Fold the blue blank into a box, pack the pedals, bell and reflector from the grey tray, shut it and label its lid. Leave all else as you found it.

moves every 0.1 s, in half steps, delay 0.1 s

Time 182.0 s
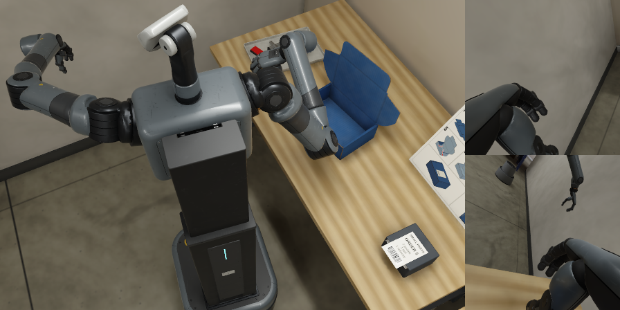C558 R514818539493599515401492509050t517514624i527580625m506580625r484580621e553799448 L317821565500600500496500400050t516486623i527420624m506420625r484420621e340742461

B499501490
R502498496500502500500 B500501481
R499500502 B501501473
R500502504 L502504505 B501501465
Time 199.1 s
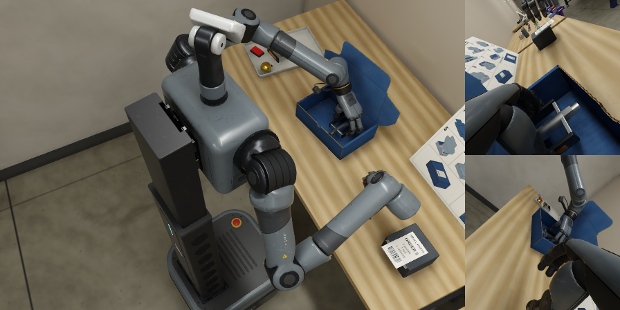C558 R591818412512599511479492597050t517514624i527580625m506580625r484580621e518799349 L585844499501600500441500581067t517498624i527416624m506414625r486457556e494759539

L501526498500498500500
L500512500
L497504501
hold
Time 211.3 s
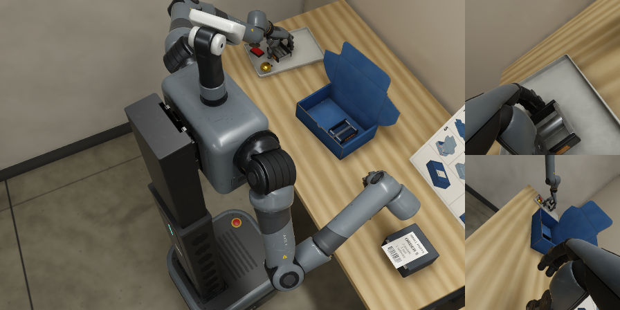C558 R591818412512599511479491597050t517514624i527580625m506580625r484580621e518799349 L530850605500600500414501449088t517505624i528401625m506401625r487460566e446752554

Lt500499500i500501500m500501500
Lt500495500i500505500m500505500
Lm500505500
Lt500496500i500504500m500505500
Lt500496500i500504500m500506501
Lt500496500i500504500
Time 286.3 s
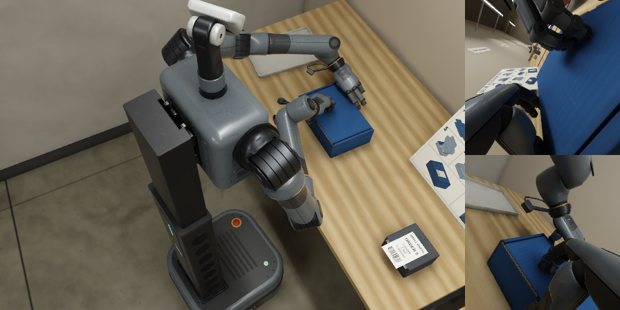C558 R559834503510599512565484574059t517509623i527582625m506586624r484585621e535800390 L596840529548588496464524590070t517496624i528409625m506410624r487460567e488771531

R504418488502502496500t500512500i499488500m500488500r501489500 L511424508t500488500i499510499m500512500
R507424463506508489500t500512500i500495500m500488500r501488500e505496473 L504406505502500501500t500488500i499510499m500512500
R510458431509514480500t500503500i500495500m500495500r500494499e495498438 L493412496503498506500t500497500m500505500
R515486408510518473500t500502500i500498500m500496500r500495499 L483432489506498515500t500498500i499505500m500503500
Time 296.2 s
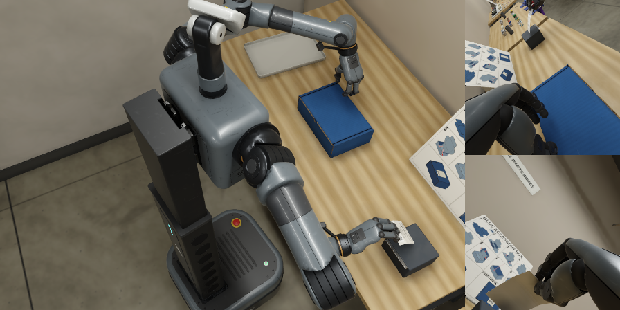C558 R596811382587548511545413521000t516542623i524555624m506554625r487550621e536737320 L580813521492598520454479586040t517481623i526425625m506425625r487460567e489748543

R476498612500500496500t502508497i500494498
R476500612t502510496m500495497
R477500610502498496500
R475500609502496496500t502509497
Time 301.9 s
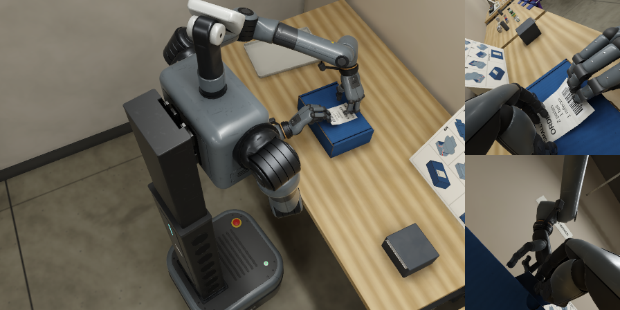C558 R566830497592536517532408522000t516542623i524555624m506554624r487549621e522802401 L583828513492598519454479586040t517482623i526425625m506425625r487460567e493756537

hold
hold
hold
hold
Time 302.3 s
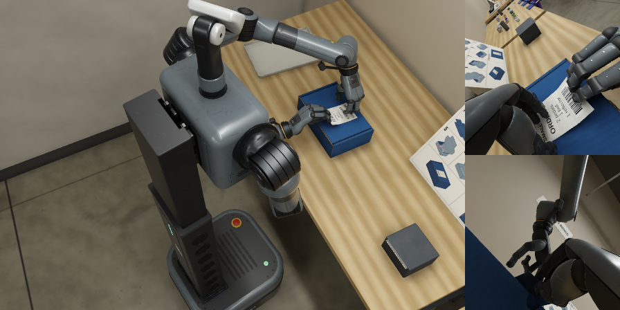C558 R566830497592536517532408522000t517542623i524555624m506554624r487549621e522802401 L583828513492598519454479586040t517482623i526425625m506425625r487460567e493756538

L500506500
L500514500
L500518500
L500516500
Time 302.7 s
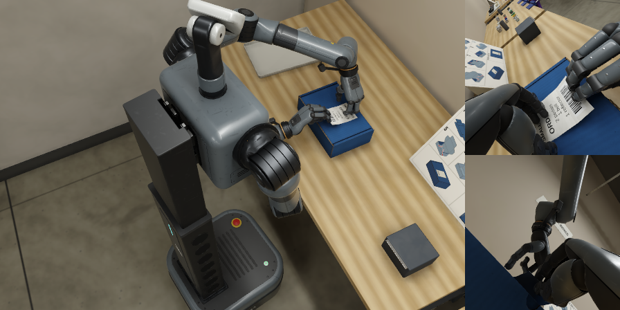C558 R566830497592536517532408522000t517541623i524555624m506554624r487549621e522802401 L583830513492598519454479586040t517482623i526425625m506425625r487460567e493757537

L500516500i500499500
Ri500495498 L499512502i500498500
Rt501507498 L498510504
Rt500506498 Li500497500
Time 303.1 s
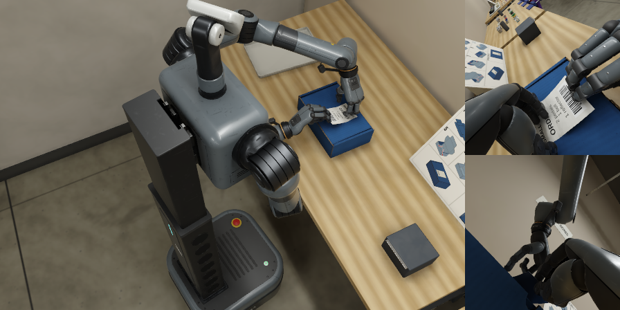C558 R566830497592536517532408522000t517541623i524555624m506554624r487549621e522802401 L583830513492598519454480586039t517481623i526427624m506426624r487460567e494757536

Ri500496498 Li500496500
hold
Rt501506498 Lm500498501
Li500496501
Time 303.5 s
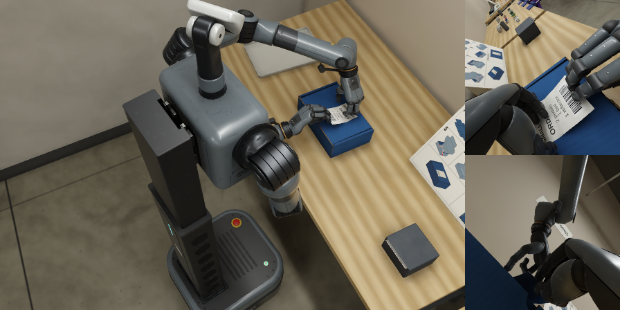C558 R566830497592536517532408522000t516541623i524555624m506554624r487549621e522802401 L583831513492598519454480586039t517481623i526426624m506426624r487460567e494757537

L499508502
L498498504i500495501
L495486502501498503500m500498501
L485482494
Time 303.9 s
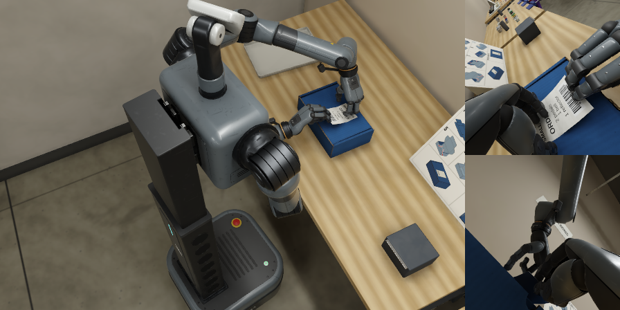C558 R566830497592536517532408522000t516541623i524555624m506554624r487549621e522802401 L583830513492598519454479586041t517481623i526423625m506424625r487460567e493757537

L473482488502500501500i500502500m500501500
L464492483
L465500485i500503500
L479510493
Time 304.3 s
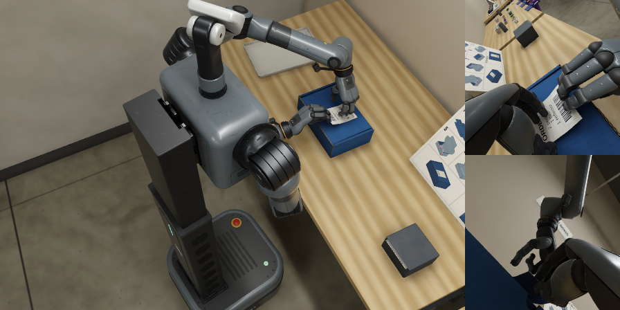C558 R565830497592536517532408522000t516541623i524555624m506554624r487549621e522802401 L577827510491598520454478586041t517481623i526424625m506425625r487460567e489756540

R502502501 L493516496
hold
R500502500
hold
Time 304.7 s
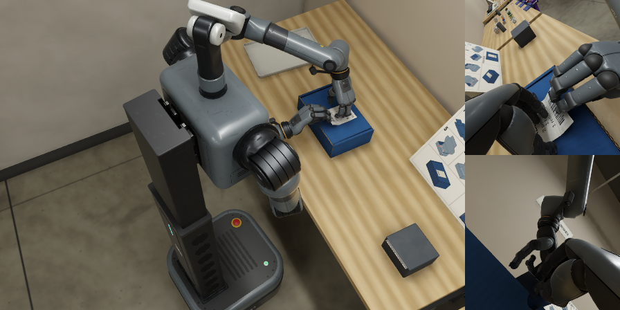C558 R566830497592536517532408522000t516541623i524555624m506554624r487549621e522802402 L575829510491598520454478586040t517481623i526426625m506425625r487460567e487757541

hold
hold
L502506501
L501514503
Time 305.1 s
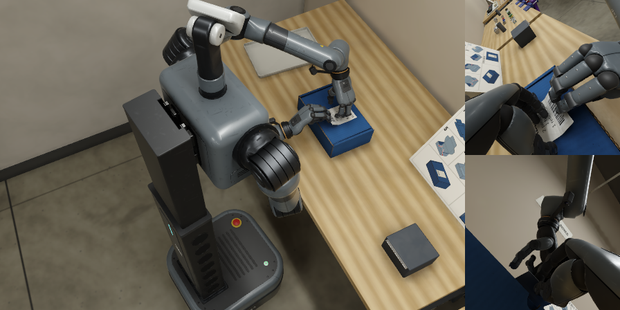C558 R566830497592536517532408521000t516541623i524555624m506554624r487549621e522802402 L575829510491598520454478586040t517481623i526426625m506425625r487460567e487757541

L499522502
Rt501509497m500496498 L499524502i500498500
Rt500511496i500496499 Lm500499500
Rt500512496 L499518506i500495500
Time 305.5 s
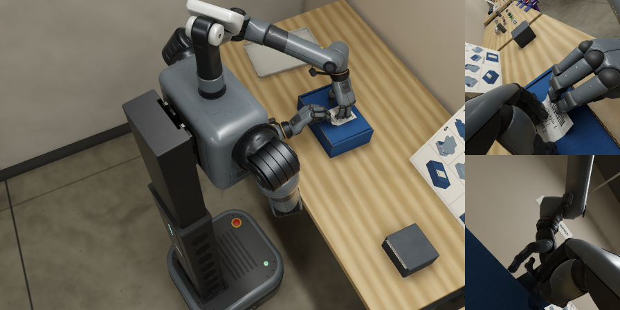C558 R566830497592536517532408521000t517540623i524554623m506553624r487549621e522802402 L575831509492598519454480586037t517481623i526428624m506427624r487460567e487758540

L499516506
Li501494501m500497501
R501502498i500495498 Li501493501m500496501
Rm500496498 Li501493502
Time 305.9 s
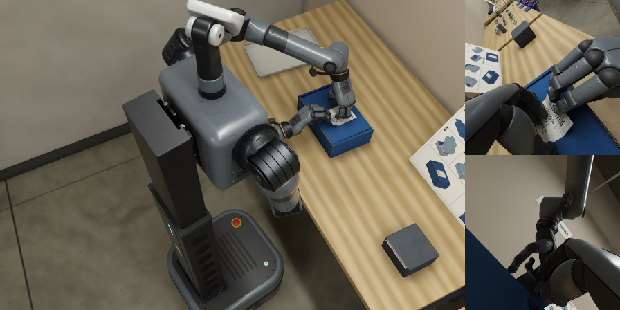C558 R566830497592536517532408521000t517541623i524554624m506553624r487549621e522802402 L575831509492598519454480586038t517481623i526428623m506427624r487460567e487758540

Li501492502
Lm500496502
Li501492502
Rt500505498i500497499m500498499
R498500499t500499500i500499500m500500501 L498518504i501491502
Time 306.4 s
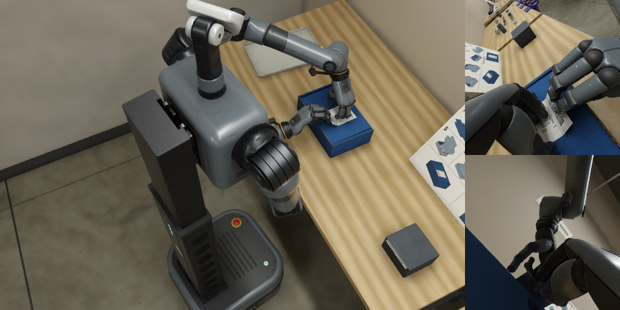C558 R566830497592536517532408522000t517541623i524554624m506553623r487549621e522802402 L575831509492598518454480586039t517481623i526427624m506425624r487460567e487758540

R496500498i500501500m500501500r500501500
R493498496t500499500i500502500m500502500r500502500 L498518504m500496501
R488498493t500499500i500504500m500503500r500503500
R481496492t499499499i500504500m500504500r500504500 Li501490501
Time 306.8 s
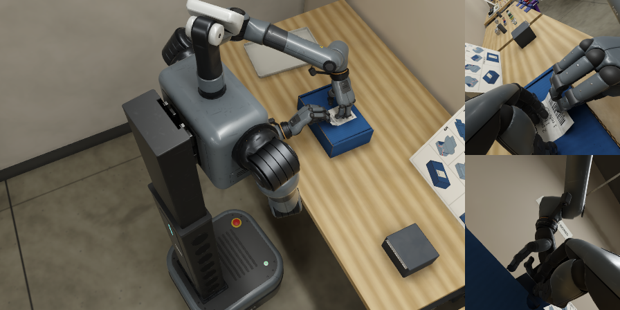C558 R565830497592536517532408522000t517537624i524555624m506553623r487550621e522802401 L575831509492598518454480586039t517481623i526427625m506425625r487460567e487758541

R476494489t498497498i501506500m500506500r499508500 L499516502
R470492488t498498498m500506501r499509500
R469490481t498500498i500503501r499508500
R480486469t500499500 Li501491500m500498501
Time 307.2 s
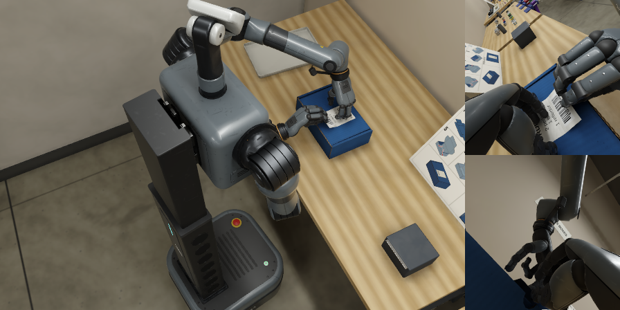C558 R561829495592535517532408522012t517532623i525560624m506559624r486558620e520803399 L575831509492598518454480586040t517481623i526425625m506424625r487460567e487758541

R494478451m500501500
R504466429 Lm500499501
R514458415 L499518502
R523458410t500501500
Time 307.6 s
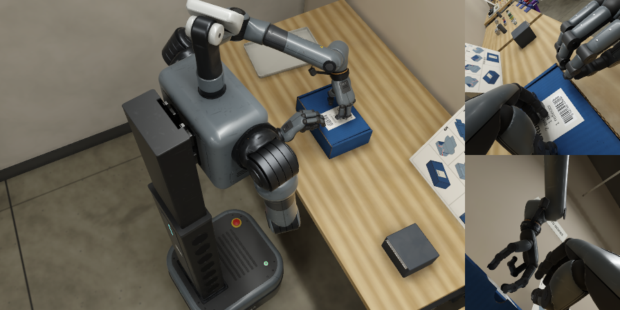C558 R558824485592536518532408522014t517531623i525562625m506562624r486562620e520804387 L575831509492598519454480586041t517481623i526424625m506424624r487460567e487758541

R532460411i500501500 Lm500499501
R536462413
R529470434
R517486468 L498518504m500499501
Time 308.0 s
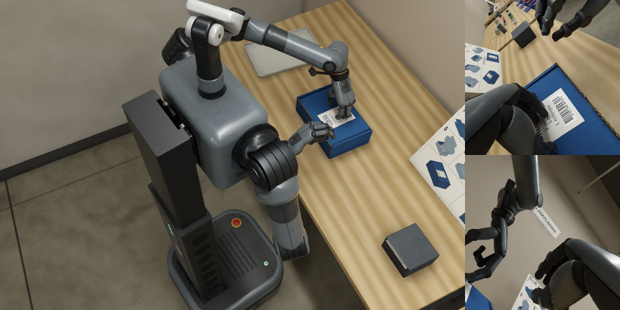C558 R563815465591536518532408522014t517532623i525562625m506562624r486562620e524799366 L575831509493598519454480586041t517481623i526425624m506424624r487460567e487758541

R507498495
hold
Li501492501m500500501
hold
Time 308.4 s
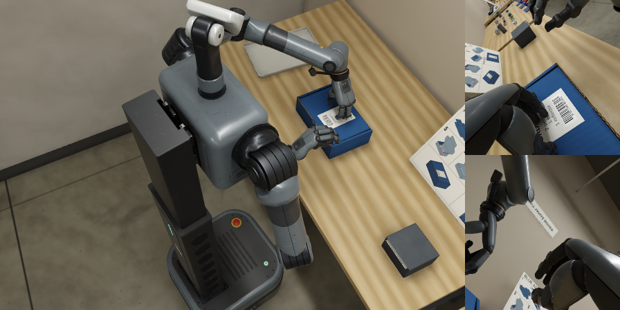C558 R564813461592536518532408522014t517532623i525562625m506562624r486562620e525797362 L575831509493598519454480586041t517481623i526425624m506424624r487460567e487758541

hold
R506504501
hold
R505502503
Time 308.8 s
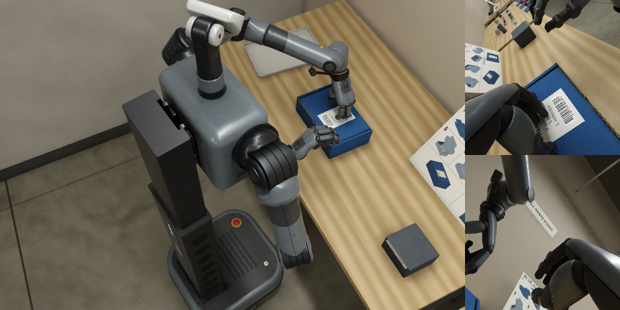C558 R564813461592535518532408522014t517532623i525562625m506562624r486562620e525798362 L575831509493598519454480586040t517481623i526425624m506425624r487460567e487758541

hold
hold
Rt500497500i500503500m500503500r500503500 L498510504i501492502m500500502
Rt500491500i501508500m500509500r499509500 L498502504
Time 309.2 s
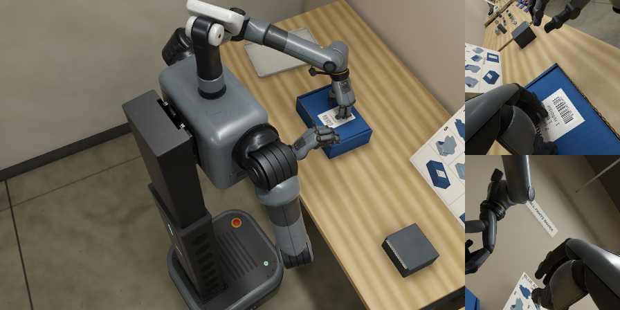C558 R565813461592535518531408522014t517532623i525562625m506562624r486562620e525798362 L575831509493598519454480586040t517481623i526425624m506424625r487460567e487758541

Rt500486500i501513500m500514500r499514500 L491496500
Rt500484500i501515500m500515500r499515500 L481492494m500501500
Rt500489500 L459492483m500501499
L444496474502498501500i500505498m500500498
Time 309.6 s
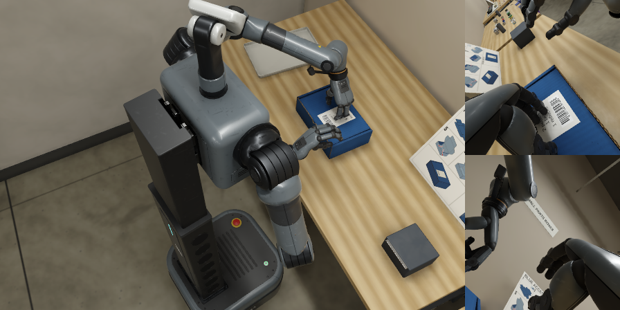C558 R565813462592536518532408522043t517517623i526577625m506577624r485577621e525798362 L573829509491598519454479586044t517481623i527417626m506425626r487460567e485758542

L451506478i499507498
L473514488
L490518497i500503500
L498520499
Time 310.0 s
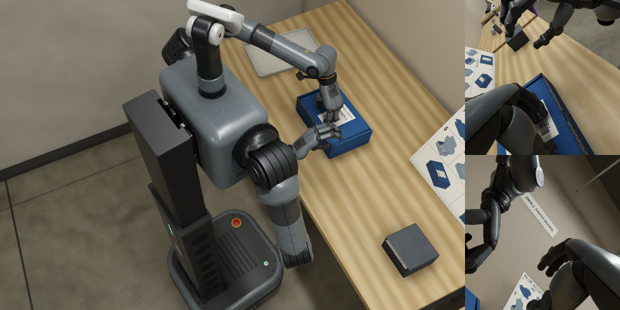C558 R565813461592536518532408522050t517513623i527580625m506580624r484580620e526798362 L564831505491598520453478585041t517482623i526424624m506425624r487460567e478758545

L499516502
hold
hold
L499512506i500497501m500499501
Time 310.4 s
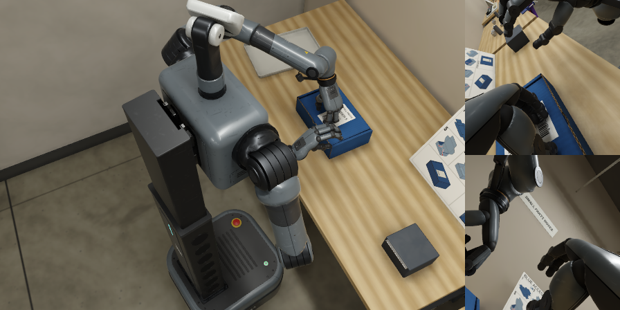C558 R565813461592535518532408522050t517513623i527580625m506580624r484580620e525797362 L564831504492598519453479586039t517482623i526427624m506426624r487460567e478759545

L497504505
L502494505
L519490510i500497500
L542488518502500501500i500499500
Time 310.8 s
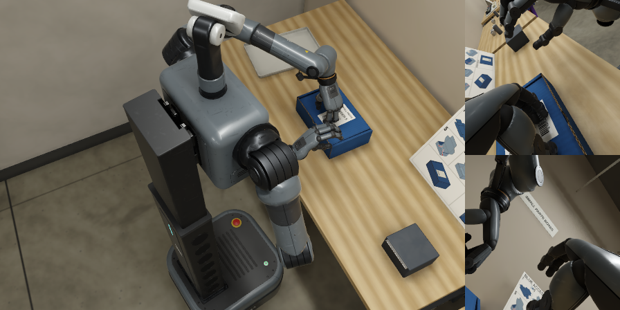C558 R565813461592536518532408522050t517513623i527580625m506580624r484580620e525798362 L564831505491598520453478586041t517481623i526424625m506424625r487460567e478759545

L564492528i500501500
L578498533
L561506526
L535512515
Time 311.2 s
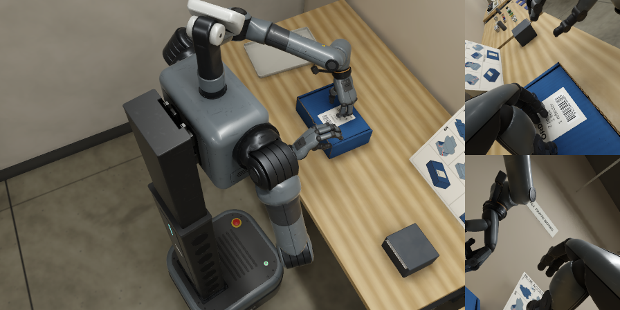C558 R565813461592536518532408522050t517513623i527580625m506580624r484580620e525798362 L578829511490597520453478586040t517481623i526425625m506424625r487460567e488758540

L514516508
L503520504i500499500
L498520504i500498500m500499500
L499520506i500497500m500498500
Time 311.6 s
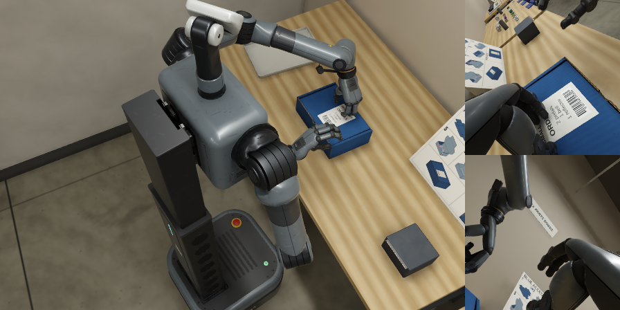C558 R564813461592535518531408522050t517513623i527580625m506580624r484580620e525797362 L581831512491598519453479586038t517481623i526428624m506427624r487460567e492759537

Li500496500
L498514508i500495501m500496501e501496503
L496492507i501494501
L494470511
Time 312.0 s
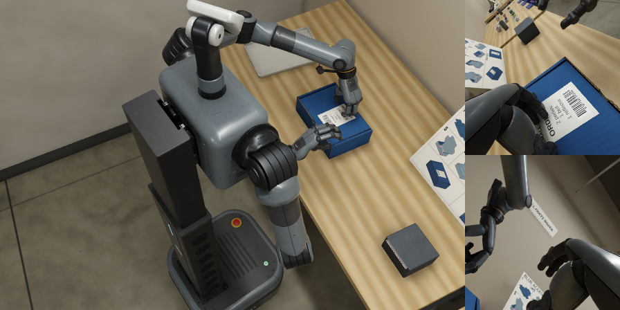C558 R565813461592535518532408522050t517513623i527580625m506580624r484580620e525798362 L581831512491598519453479586039t517481623i526427624m506426624r487460567e492758537

L481454522498496499500i500498500
L461452538493492496500i500501500m500501500
L443460555489490494500i500502500
L433466569488488493500i500502500
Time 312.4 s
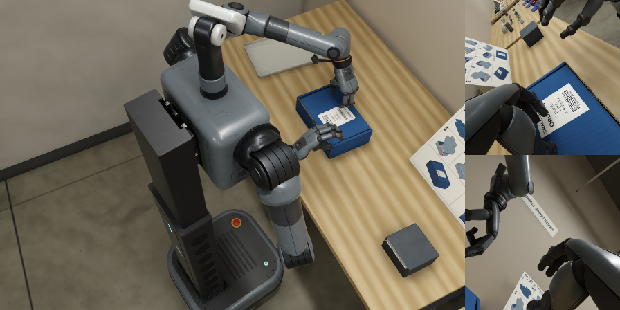C558 R565813461592536518532408522050t517513623i527580625m506580624r484580620e526798362 L576822518492598516450482584041t517481623i526423625m506424625r487460567e486755543

L431472574486488492500e408478539
L431472572486488492500
L434472571488488493500
L437474566488488496500
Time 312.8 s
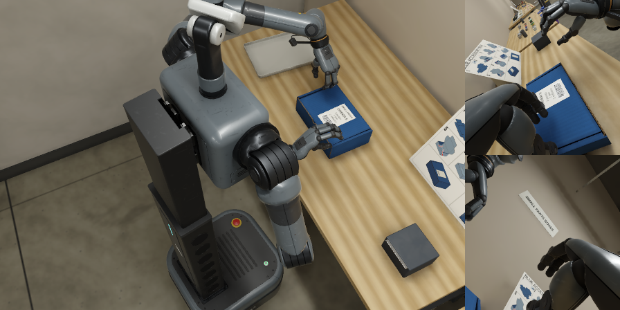C558 R565813462592536518532408522050t517513623i527580625m506580624r484580620e526798362 L561815533497600506441494581041t517481623i526424625m506425625r487460567e466751551

L460484540492492498500
L486496513
hold
L503500499
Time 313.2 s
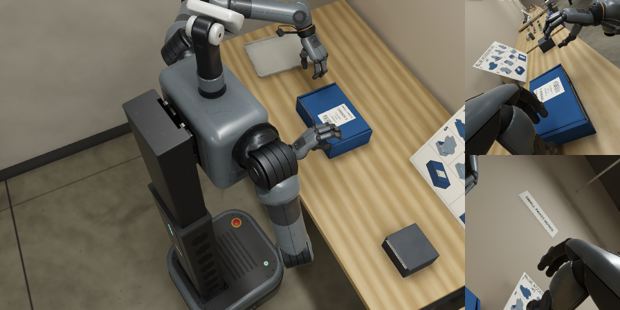C558 R565813462592536518532408522050t517513623i527580625m506580624r484580620e526798362 L554813540499600501438498578040t517482623i526425625m506425625r487460567e456748553

L500500500500500500500
hold
R496498500
R496498500
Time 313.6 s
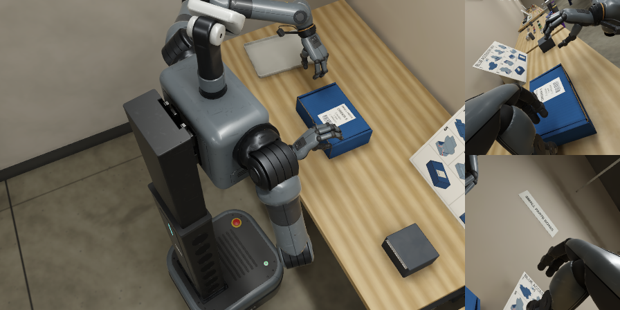C558 R565813461592536518532408522050t517513623i527580625m506580624r484580620e525798362 L554813540499600501438498578040t517482623i526425625m506425625r487460567e456748553

R496498498
hold
hold
hold
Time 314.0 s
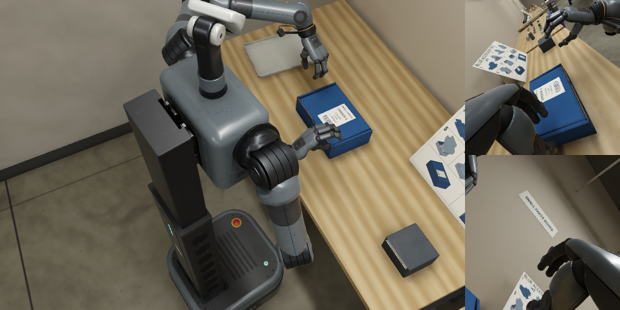C558 R564813461592536518532408522050t517513623i527580625m506580624r484580620e525798362 L554813540499600501438498578040t517482623i526425625m506425625r487460567e456748553

hold
hold
hold
hold
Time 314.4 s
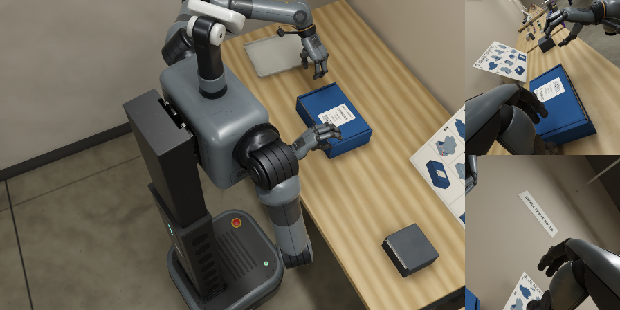C558 R564813461592536518532408522050t517513623i527580625m506580624r484580620e525798362 L554813540499600501438498578040t517482623i526425625m506425625r487460567e456748553

hold
hold
hold
hold
